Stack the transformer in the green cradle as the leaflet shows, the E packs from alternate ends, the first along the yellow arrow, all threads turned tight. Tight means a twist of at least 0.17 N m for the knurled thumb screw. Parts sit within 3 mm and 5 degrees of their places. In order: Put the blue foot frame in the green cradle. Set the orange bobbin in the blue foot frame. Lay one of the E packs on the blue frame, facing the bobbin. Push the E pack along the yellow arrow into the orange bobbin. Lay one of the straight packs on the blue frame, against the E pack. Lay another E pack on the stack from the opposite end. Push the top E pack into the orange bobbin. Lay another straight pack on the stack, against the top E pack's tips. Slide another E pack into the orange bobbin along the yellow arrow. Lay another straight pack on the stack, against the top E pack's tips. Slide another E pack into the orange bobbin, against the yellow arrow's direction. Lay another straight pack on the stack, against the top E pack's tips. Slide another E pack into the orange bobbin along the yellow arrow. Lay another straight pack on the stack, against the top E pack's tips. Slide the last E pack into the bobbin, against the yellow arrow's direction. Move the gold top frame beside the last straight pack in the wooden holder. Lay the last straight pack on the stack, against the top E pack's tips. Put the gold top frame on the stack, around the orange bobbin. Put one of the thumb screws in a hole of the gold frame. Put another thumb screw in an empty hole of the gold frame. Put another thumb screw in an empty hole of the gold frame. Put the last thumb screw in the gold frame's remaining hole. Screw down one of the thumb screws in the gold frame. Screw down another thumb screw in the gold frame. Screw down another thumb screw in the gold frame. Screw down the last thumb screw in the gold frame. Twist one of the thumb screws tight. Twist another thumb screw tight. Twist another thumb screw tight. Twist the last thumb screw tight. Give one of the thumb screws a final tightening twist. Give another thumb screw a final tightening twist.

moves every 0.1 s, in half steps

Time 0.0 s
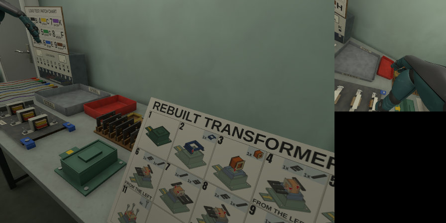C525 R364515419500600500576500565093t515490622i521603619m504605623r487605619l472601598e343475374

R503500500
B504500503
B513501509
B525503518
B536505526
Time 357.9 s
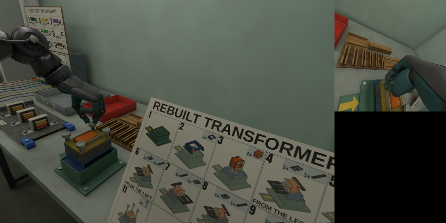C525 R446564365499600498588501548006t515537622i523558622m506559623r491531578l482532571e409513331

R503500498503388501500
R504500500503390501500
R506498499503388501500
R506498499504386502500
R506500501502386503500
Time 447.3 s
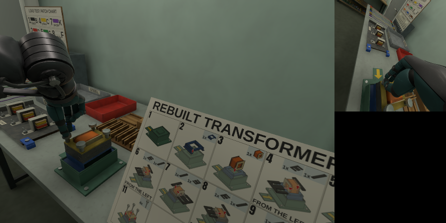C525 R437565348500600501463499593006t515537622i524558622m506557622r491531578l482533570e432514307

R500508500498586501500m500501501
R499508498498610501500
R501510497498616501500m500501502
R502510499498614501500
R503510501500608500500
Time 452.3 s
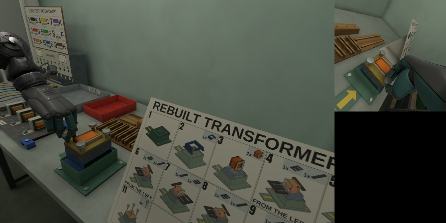C525 R436568349500600500592500461012t510534621i524561623m505561622r492529570l484531561e398517334

R504502502498562501500t510523490i497490497m500489495r500499496l500500497
R504504502498564501500t511525489i497489497m500487494r500500496
R506504501500564500500r500500496
R504502500501560502500t513525489i497489497
R503502501499536503500m500486494r500500497
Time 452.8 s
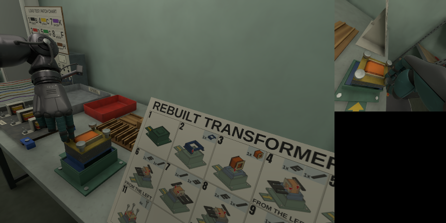C525 R437568349500600500555500416011t508534621i524559622m506562623r492528566l483530557e406517348

R503502501499512503500t516526488
hold
Rt518526488r500501498
Rt514520492i498492498m499489495
Rt505507498i499497499m499496498r500500499
Rt499500500i500501500m500501500r500499500
Rt500499500
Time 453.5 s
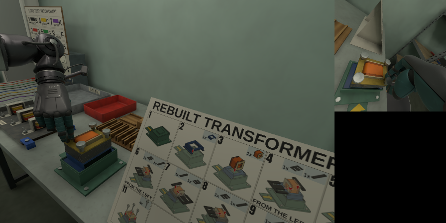C525 R437568349499600500551501414013t506533621i524560622m506563623r492528565l483530557e408517349

R501502502t501499500i500501500m500501500
Rt502499500i500501500m500501500
Rt502497500i500503501m500503500
Rt504493500i500508500m500507500r500500503l500500502
Rt505493500i500512500m500509499r499502507l500500505
Rt505495501i499507500m500505500r499502507l499501510
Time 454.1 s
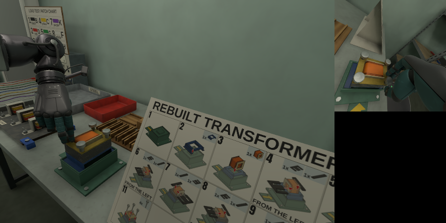C525 R437568349499600500550501414030t511526621i524570624m507571622r492528569l483530560e408517349

Rt504498501m500501500r499501506
Ri500499499m500498500r500501503l500501505
Rt502500500m500498500r500501503l500501502
R502490499i500499500r500501503l500501502
R503480498500494500500l500501502
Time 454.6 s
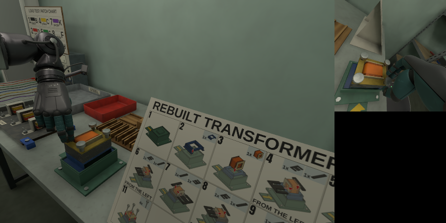C525 R437566349499600500551501414030t514525622i524570623m507570623r492530576l482532567e408516349

R509474495500470500500r500501502l500501504
R515472491500444500500
R522480486502422499500l500500502
R530492479502408499500l500500501
R533498477502404499500
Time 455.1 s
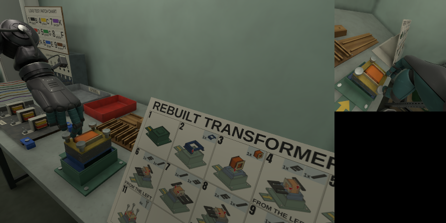C525 R442562345498600500593502463030t515525622i524570623m507570623r492531578l482532570e403511333

R533500477502404499500
R533504477501402497500
R531508478501406497500
R524516485502424499500
R515524491503446498500
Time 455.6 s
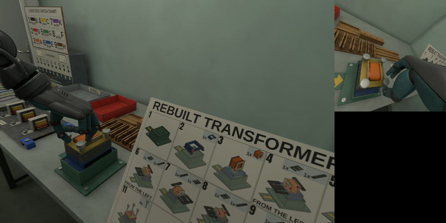C525 R450564340500600499590501543030t515525622i524570623m507570623r492531578l482532570e409513308

R510526496503470498500
R504522500
R503512501501500502500
hold
R500500500
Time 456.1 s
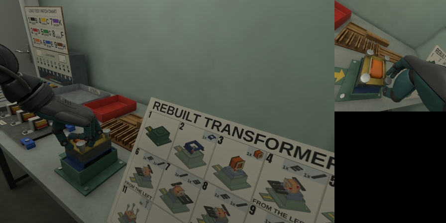C525 R450568340500600500586500550030t515525622i524570623m507570623r492531578l482532570e411517304

hold
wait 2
Rt500503500i500495500m500497500
Rt500505500i500494500m500496500
Ri500493499m500496500
Rt500504500i500493499m500496500
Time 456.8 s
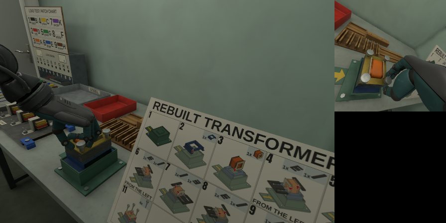C525 R450568340500600500586500550022t515529622i524565623m506566623r492531578l482532570e411517304

Rt500504500m500496500
Rt500504500i500501500m500496500
Rt500504500m500496500
Rt501500500i499500500m499500500
Rt501509497i499494499m499495498r500500498l501500499
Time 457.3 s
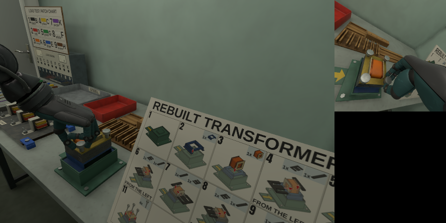C525 R450568340500600500586500550017t515532622i524564623m506563623r492531578l482532570e411516304

Rt502517493i499489498m499491496r500499496l501499496
R501500502500514500500t502519493m500490496l502499496
R501500502500540500500i499489497r500499496l502499496
R501500502500558500500t502519492m500491496r500499496l502500496
R500500504498564501500t504520492i497489497m500490496r500499496l501499496
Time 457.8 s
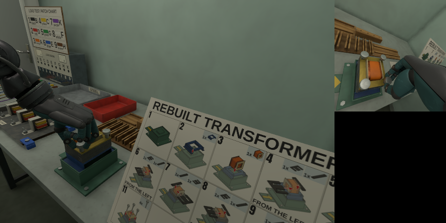C525 R450568340500600500597500526013t513533621i525561623m506562622r492530574l483531565e408517309

R502502503498564501500t506523490i497489497m499488495r500499496l501499496
R502502503500564500500t508524490i497488497m499486494r500499496l501499496
R503502505497564499500t510525489r500499496
R503502505498564501500t511525489r500499496l500500498
R505502504500564500500t513526489m500486494r500499496
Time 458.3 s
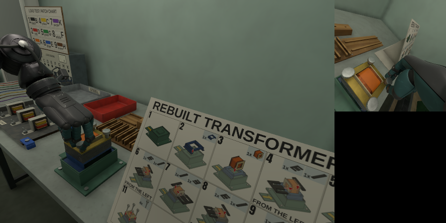C525 R450568341500600500594500466011t508534621i524559622m506562623r492529568l484530559e409517326

R504502502498564501500t515526488r500500496l500501499
R504502502498548501500
R504502502498522501500t517526488m498485493l500501499
Rt518526488m498484493r499500497
R501502502501502502500
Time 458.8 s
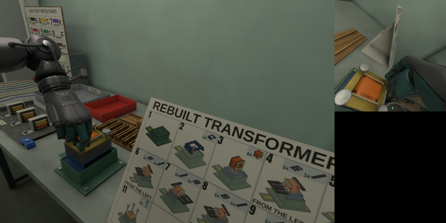C525 R451568341500600499577500436011t507534621i524557622m505563623r492529565l483531557e413517335

Rt519527487m500484492
hold
Rt510514496i499496499m500492497r500500499
Rt499500500i500499500m499500500r500500501
Ri500501500m499500500r500500501
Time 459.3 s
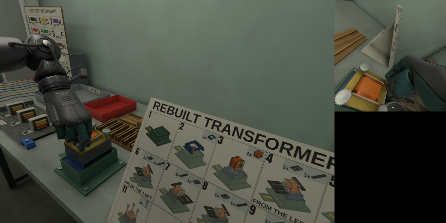C525 R450568341500600500577500436013t507533621i525558622m506564623r492528565l483531557e413517335

Rt500499500m499500500r500500499
Ri499501500m500500499r500500499
Rt501499499i500501500m500501499
Rt501495500i500505501m500505500r500500501
Rt505492500i500511501m500509500r500500504l500500502
Rt507493501i499513500m501508500r500502509l500500509
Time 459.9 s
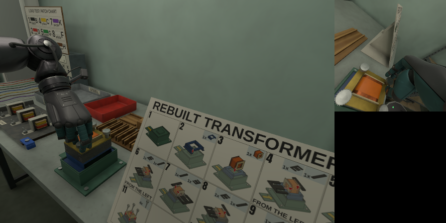C525 R450568341499600500577500436027t509527621i524566623m505571623r492528567l483531558e413517335

Rt506496501i499508500m501503500l500500506
Rt504499501m501499500r499502508l499501510
Ri500499499m500497500l500501506
R502498499500488500500r499501503l500502506
R502496499500466500500t502501500l500501502
